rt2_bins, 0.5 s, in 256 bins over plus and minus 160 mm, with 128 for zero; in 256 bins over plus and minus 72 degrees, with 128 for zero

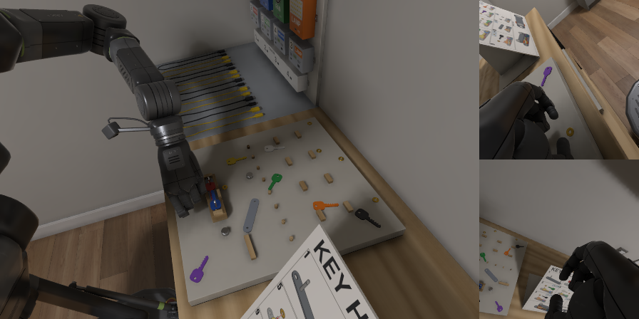R 298 46 563, 0 0 -100, 100 0 0, 11, tips 18 29 106, 17 65 108, 6 44 74, -10 40 66, -21 39 60. L 299 166 47, 0 0 -100, -28 96 0, 16, tips 18 -25 107, 17 -69 108, 7 -43 74, -10 -40 66, -21 -39 59. Base. Camera 472 -204 533, -8 71 -70, 99 -1 -12

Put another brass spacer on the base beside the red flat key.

0 128 128 128 128 128 128 225 128 128 128 128 128 128 128 128 128 128 128 128 128 128 128 128 128 125 128 128 128 232 128 124 128 129 132 128 128 128 128 128 128 128 128 128 128 128 128 128
